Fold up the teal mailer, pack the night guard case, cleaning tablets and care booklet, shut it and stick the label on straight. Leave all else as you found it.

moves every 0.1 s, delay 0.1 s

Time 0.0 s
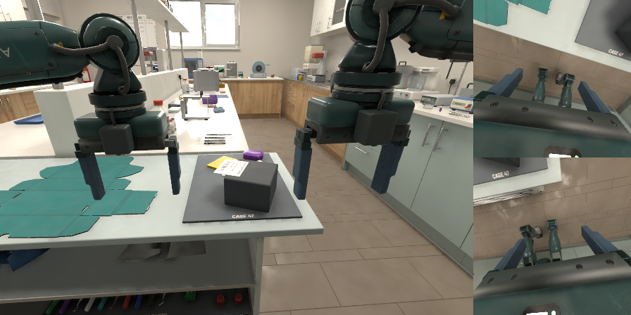C523 R536543319500600500599500511110e600502284 L457551330500600500599500512110e402507281 E493523

hold
R500498500 L500498500
R500494500e500494500 L500494500e500494500
R500487500e500486500 L500487500e500486500
R500481500e500480500 L500481500e500480500
R500477500e500478500 L500476500e500478500
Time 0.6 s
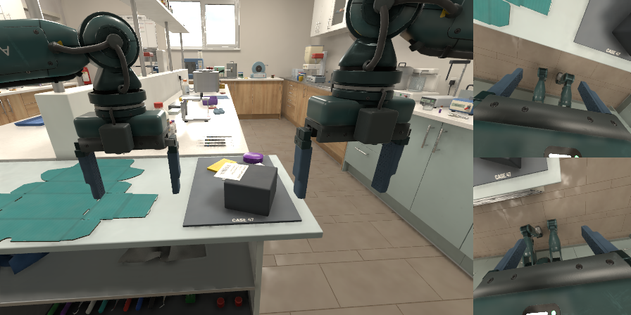C523 R536543319500600500599500511110e600503284 L457550330500600500599500512110e402508281 E493523

R500474500e499477500 L500473500e501477500
R500474500e499477500 L500474500e501477500
R500477500e500478500 L500478500e500478500
R500479500e500479500 L500480500e500478500
R500479500e500479500 L500480500e500479500
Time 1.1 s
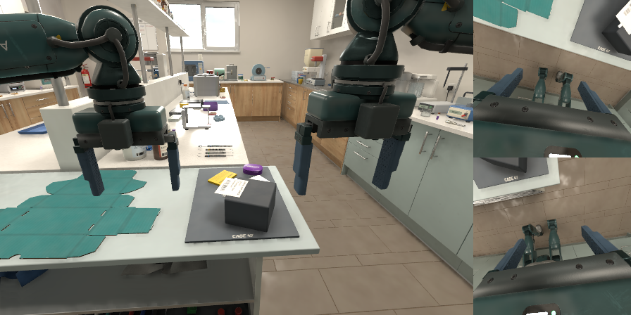C523 R536542319500600500599500511110e600501284 L457549330500600500599500512110e402506281 E493523

R500479500e500479500 L500479500e500479500
R500479500e500479500 L500479500e500479500
R500480500e500479500 L500479500e500479500
R500479500e500479500 L500479500e500479500
R500479500e500479500 L500479500e500479500
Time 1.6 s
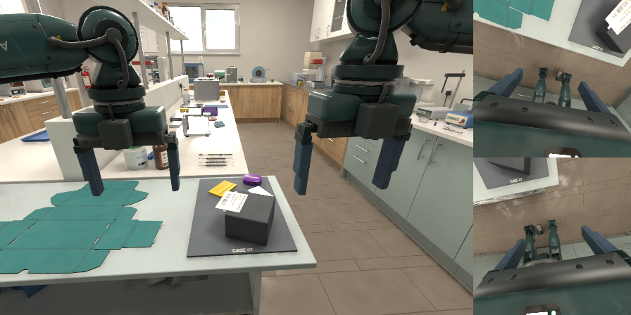C523 R536542319500600500599500511110e600503284 L457549330500600500599500512110e402507281 E493523

R500480500e500479500 L500480500e500480500
R500481500e500480500 L500480500e500480500
R500482500e501481500 L500482500e500481500
R500485500e501482501 L500485500e499482501
R500491500e501487501 L500492500e498487501
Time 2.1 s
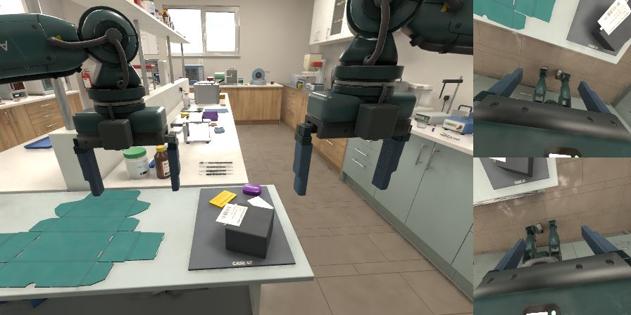C523 R536542319500600500599500511110e600502284 L458550330500600500599500512110e402506281 E493523

hold
hold
L500499500
hold
hold
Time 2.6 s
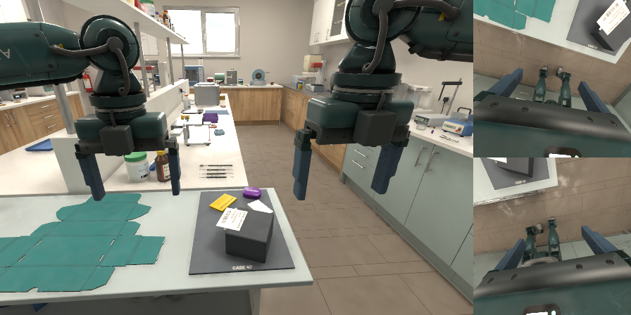C523 R536543319500600499599500511110e600502284 L457551330500600500599500512110e402507281 E493523

E502507
E508529
E516560
E523586
E525593
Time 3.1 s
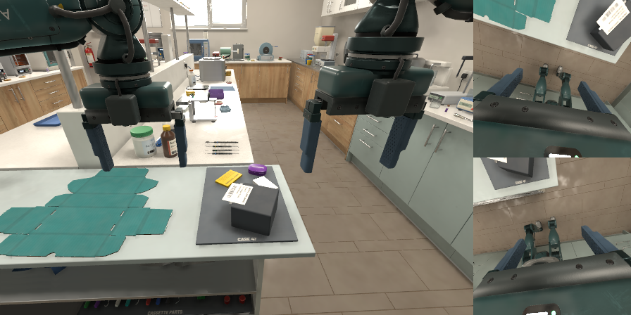C531 R540540318500600500600500508110e602499281 L461548332500600500600500509110e404504285 E495532

E521577
hold
hold
hold
hold
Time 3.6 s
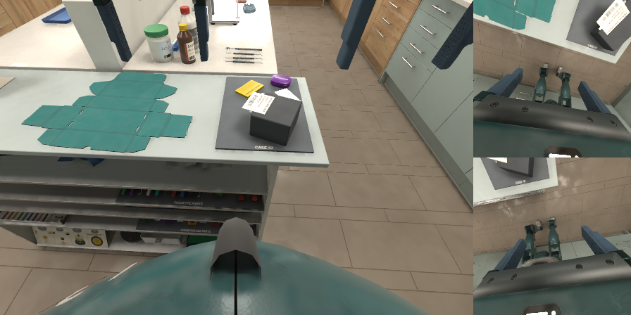C549 R547534318500600500600500499110e606493275 L470542337500600500600500500110e409498296 E500550

hold
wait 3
B501502500
B501505500
B502509499
B503512499
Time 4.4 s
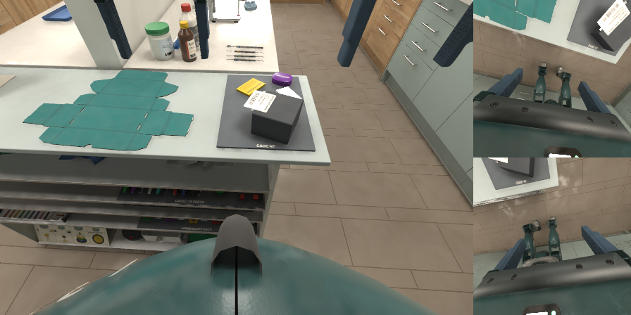C549 R547534318500600500600500499110e607493275 L470542338500600500600500500110e409498296 E500550

B503515499
B504518499
B505521498
B506523498
B506526498
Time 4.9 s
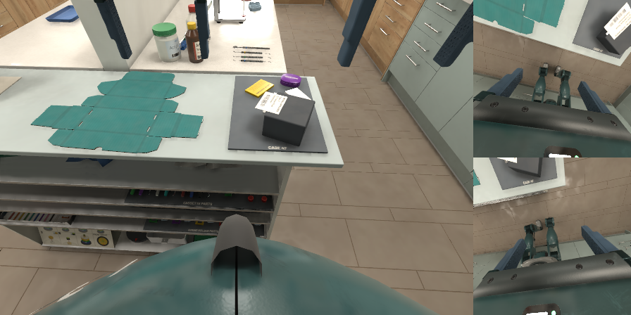C549 R547534318500600500600500499110e607493275 L470542338500600500600500500110e410497295 E500550

B506528498
B507530498
B507532498
B508534497
B508536497
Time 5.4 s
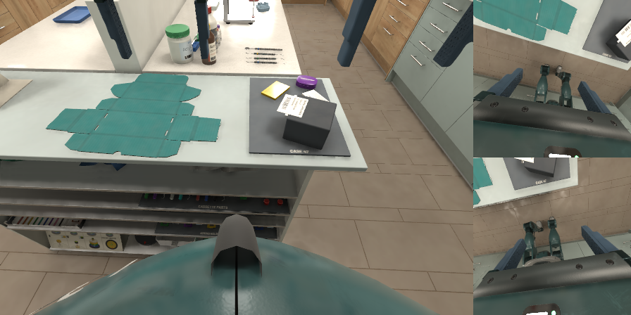C549 R547534318500600500600500499110e608493274 L470542338500600500600500500110e411497295 E500550

B509537497
B509538497
B509539497
B509540497
B510540497
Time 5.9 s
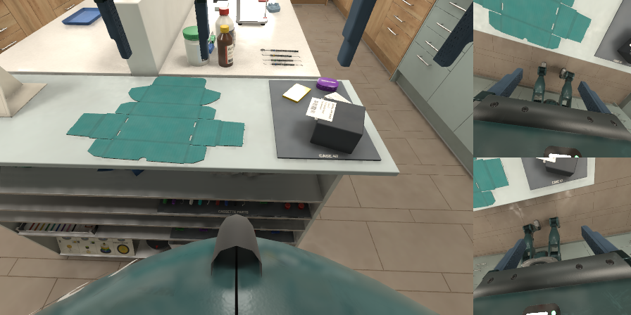C549 R547534318500600500600500499110e608493274 L470542338500600500600500500110e411497295 E500550

B510540497
B509540497
B509540497
B509539497
B509538497
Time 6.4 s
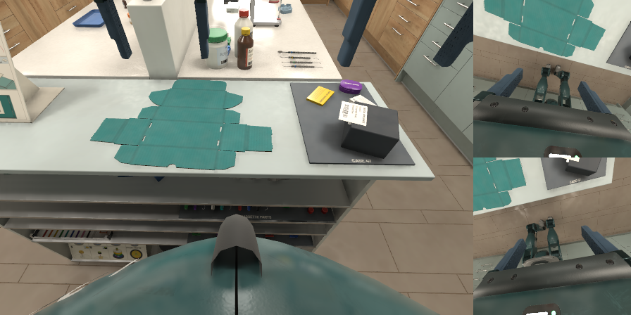C549 R547534318500600500600500499110e606493275 L470542338500600500600500500110e409498296 E500550

B509537497
B508536497
B508534497
B507532498
B507531498
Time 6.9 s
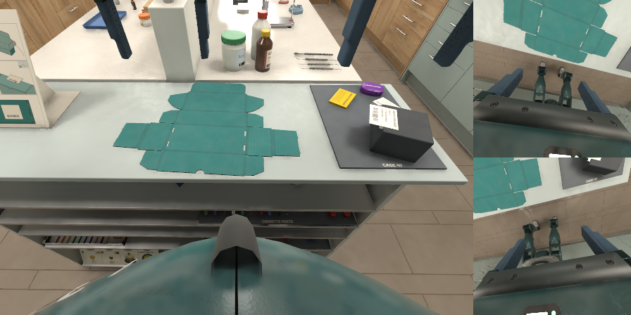C549 R547534318500600500600500499110e606493275 L470542338500600500600500500110e409497296 E500550

B507528498
B506526498
B505523498
B505521498
B504518499
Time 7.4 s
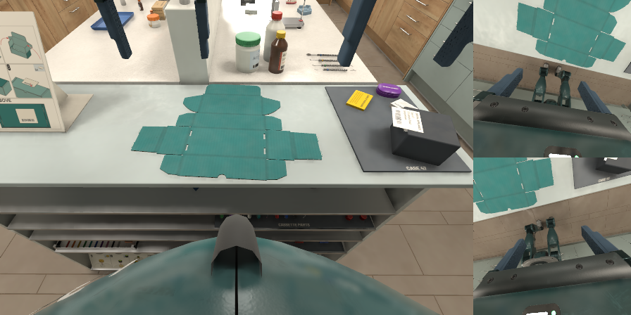C549 R547534318500600500600500499110e606493275 L470542338500600500600500500110e409498296 E500550

B503515499
B503511499
B502508499
B501505500
hold
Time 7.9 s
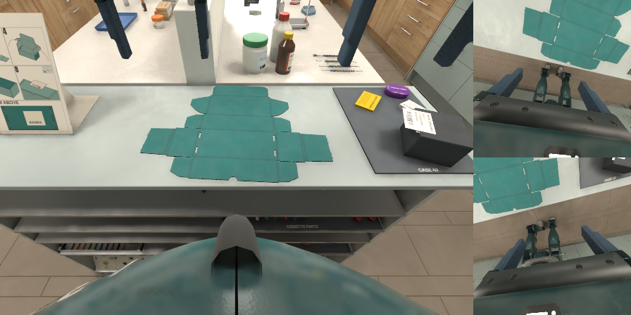C549 R547534318500600499600500499110e606493275 L470542338500600500600500500110e409497296 E500550

hold
hold
hold
hold
R502507512497507504494 L511519502503501500494
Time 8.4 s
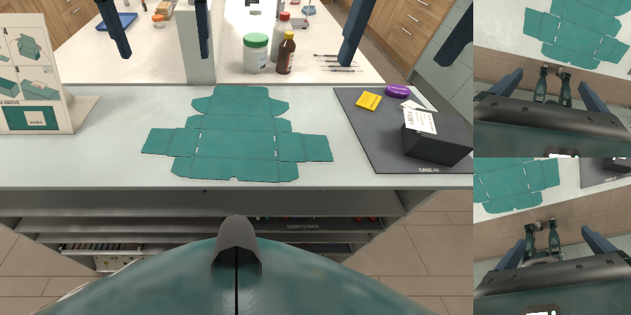C549 R547534318500600500600500499110e606493275 L470542338500600500600500500110e409498296 E500550

R504514524493514508500 L522537504507501500500
R506519530491518510494 L527546506508501500500
R505519529491518510500 L525546505508501499494
R504518528492518511494e501513511 L524546503508501499500e513510512
R503518527492517510500 L524546504508501499494e516510512
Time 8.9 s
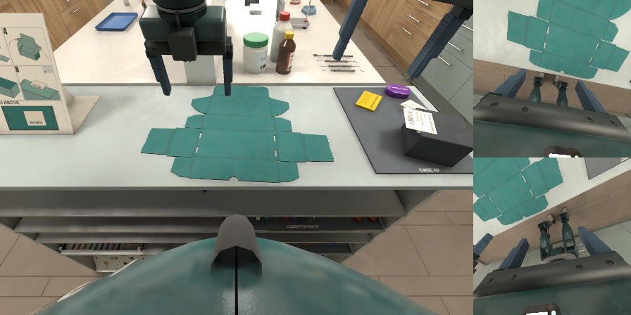C549 R549543332481597488594515469092e607500281 L483564340500599513600500498098e414503302 E500550

R504519528492517510494 L523546504508502500500e517511512
R503520528492518510500 L521547504508502500494
R502520527492518510494 L519547504508501499500
R501521526492517510500 L518548503508501499494
R501521526492517510494 L516549503508501499500
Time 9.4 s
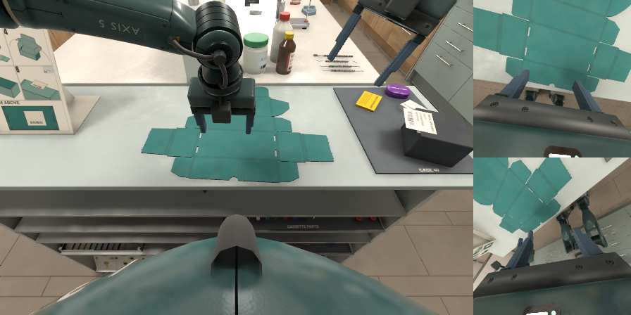C549 R551552345461590483577522441080e606507287 L493587342501597526600500496082e422509307 E500550

R500522526492518510500 L513548502508501499500
R499522526492518510494 L508541501507501500500
R499523525492517510500 L504531500505501500500
R498523524492517510494e496518510 L502516500
R497524523492518511500e496517510 L500505500
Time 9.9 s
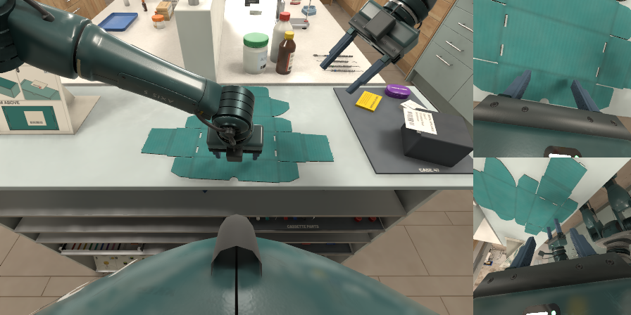C549 R551566360438577487547523415062e604519295 L498608342502593537600500494080e432521313 E500550

R497524523492518510494e497521508
R497525522492518510500e497523508 Le501498500
R495526521492518510494
R494526520492517510500
R493526520492517510494
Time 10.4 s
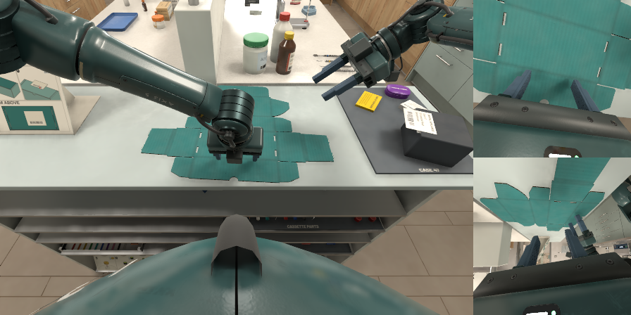C549 R549578370424564498516515402050e603528298 L498608342502593537600500494080e432520313 E500550

R493527519492518510500
R492528517491518510494
R492526515492517510500
R494516510495510506494
R498506504499504502500
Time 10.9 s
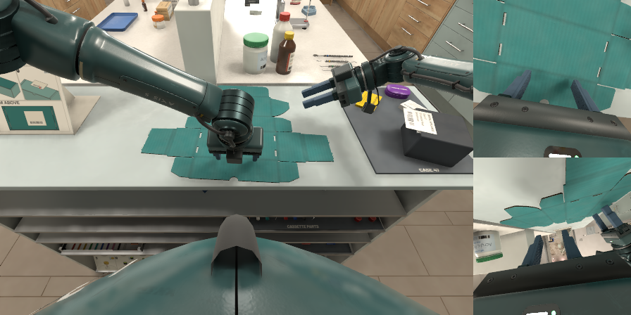C549 R545592379415550515483500401032e600542301 L498608342502593537600500494080e432520313 E500550

R500500500500501500494
R501500499500500500500
R500499500500500500494
hold
R500500500500500500494
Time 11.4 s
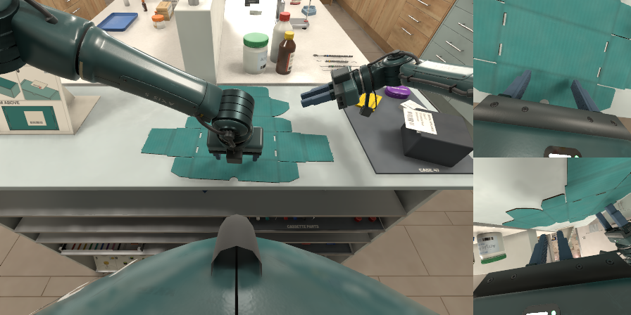C549 R544592380415550515482500402020e601542300 L498608342502593537600500494080e432520313 E500550

hold
R500500500500500500495
hold
R500500500500500500497
L500501501
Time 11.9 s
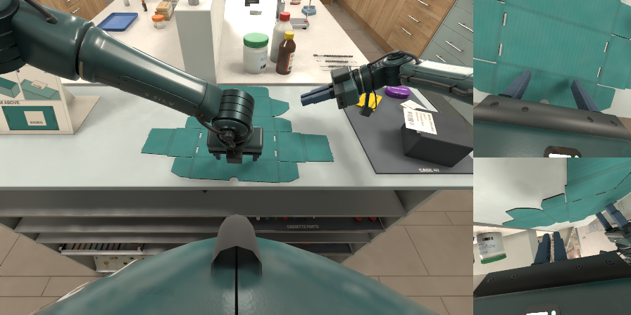C549 R545592380415550515482500402004e601542300 L498608342502593537600500494080e432520313 E500550

L499506502
L498511503
L498512502
L499509501
L500505501
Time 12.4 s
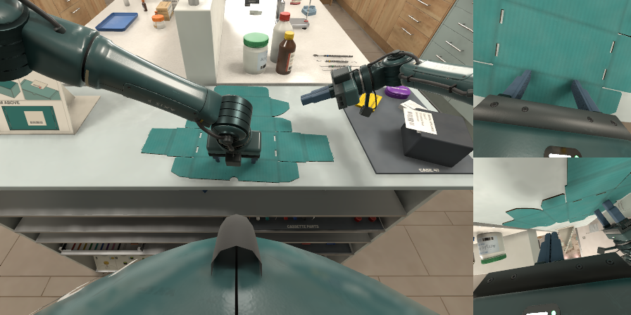C549 R545592380415550515482500402000e601542301 L497612343502593537600500494080e432523313 E500550

L500506500
L501506495500499500500
L501506488
L501506482499498500500
L501506480498498500500
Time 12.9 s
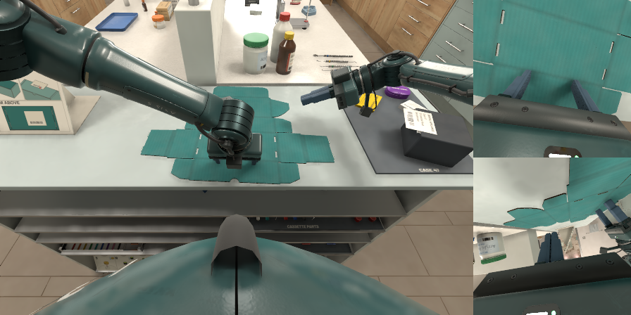C549 R545592380415550515482500402000e601542300 L497612341502592539600500495080e432522313 E500550

L501506480498498500500
L501506480498498500500
L501506479498498500500
L501506480498498500500
L500501485
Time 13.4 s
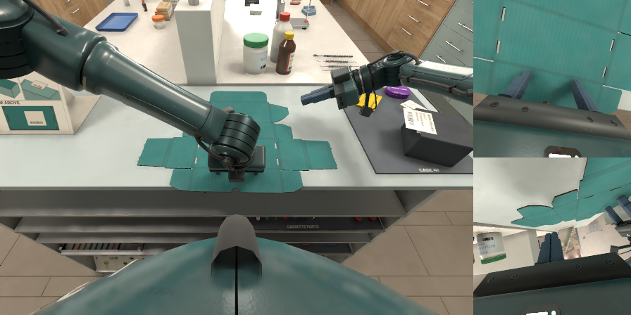C549 R545592380415550515482500402000e601542301 L498612333500592540600500499080e434522313 E500550

L500495489
L500492484
L499492474e502490498
L499496479
hold
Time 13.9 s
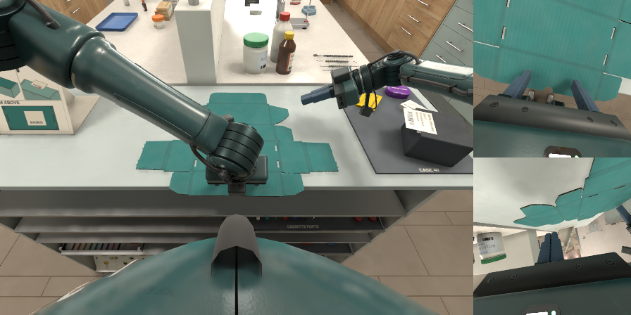C549 R545592380415550515482500402000e601542301 L498609323500593538600500500080e435519313 E500550

hold
L501500500
L501500499
L500505500500501500500
L499511500
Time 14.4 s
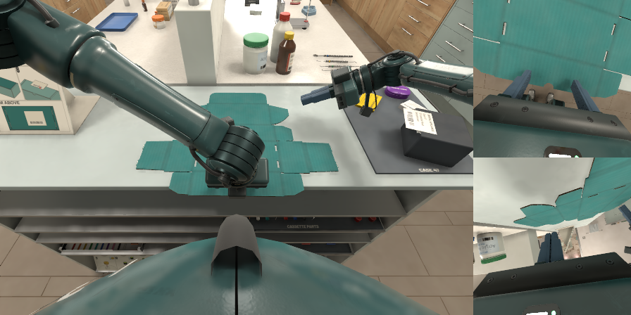C549 R545592380415550515482500402000e601542301 L498609322500593538600500500080e435519313 E500550

L500511500500501500500
L500508500
L500507500
R499502501 L500509500
R492509503500499500500
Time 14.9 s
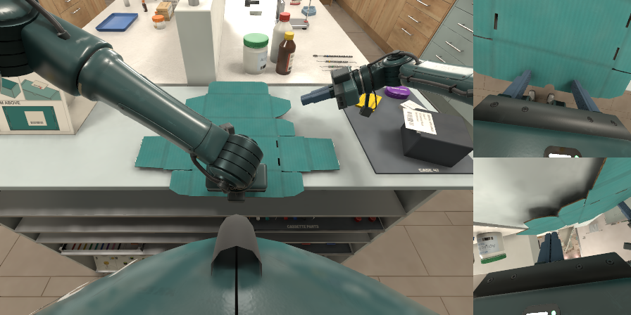C549 R545592380415550515482500402000e601542301 L498613322500592538600500499080e436521313 E500550

R484516505501498501500 L500505500
R477518505
R474515504500498501500
R471509504500498501500e481505510
R470506504500498501500e480503511
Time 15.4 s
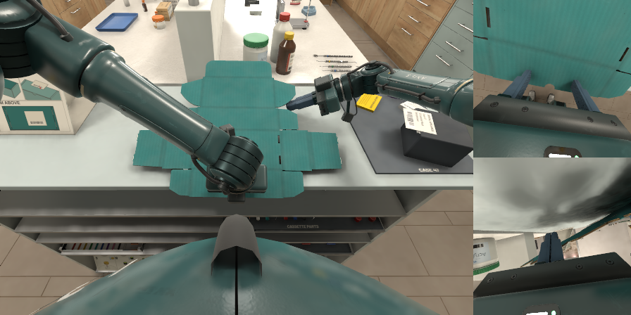C549 R533600382413549513486500401000e592548306 L498613322500592539600501499080e436522314 E500550

R470503503500499501500
R471501502500499502500 L500503501
R480500502500499501500 L501491506504500499500
R492500501 L503477513510501499500
L505471519515501499500
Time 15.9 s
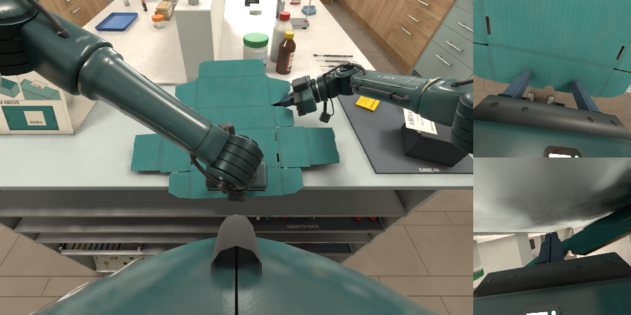C549 R521600383412547511488500401000e585549308 L498609324501589545600500498080e436519312 E500550

L507475523518500500500
L508484528519500500500
L508492530519500500500
L507503529519500499500
L506513524518500499500
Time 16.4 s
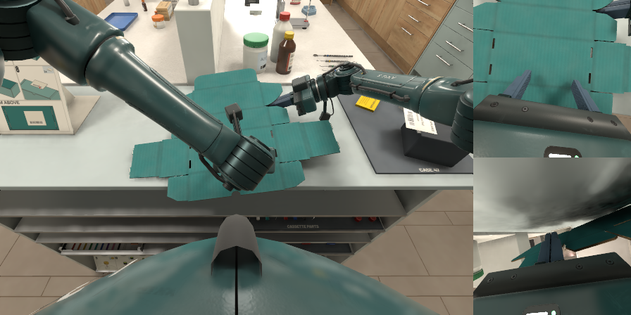C549 R521600383413547511488500401000e585549308 L502602339501570572600500498080e444517312 E500550

L504520515512500500500
L502523505
L500524501
L500526499
L500523497
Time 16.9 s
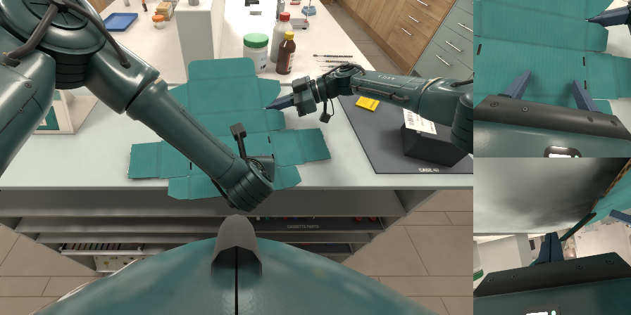C549 R521601383413548511488500401000e585549309 L503610344500559581600502499080e451526314 E500550

L499520497
hold
hold
R494495503500492500500
R488491502501485498500
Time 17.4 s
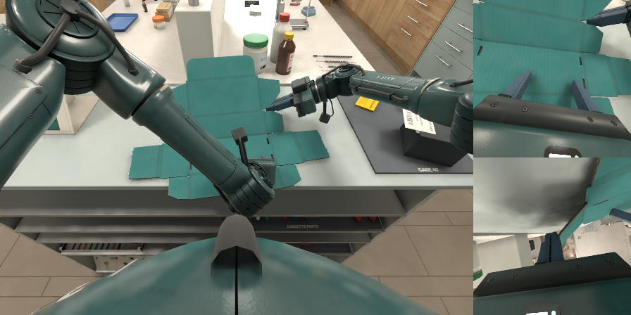C549 R521600383413548507492501400000e582550310 L504610344500557582600502499080e451527315 E500550

R484489501503485497500
R486489497505488495500 L497519499494500498500
R490487486504485495500
R494485474501479495500
R494489467500475495500
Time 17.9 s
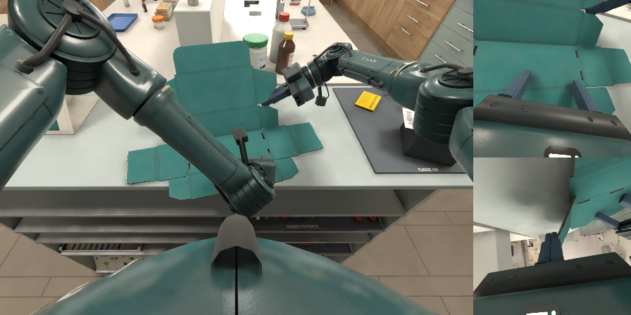C549 R517594380417555490516507402000e572547313 L503610344499557582600503499080e451527314 E500550

R492495465499475495500
R489503465498476495500
R485509467497478494500
R482513471498485493500 L498519497
R483516473499493492500e512487500
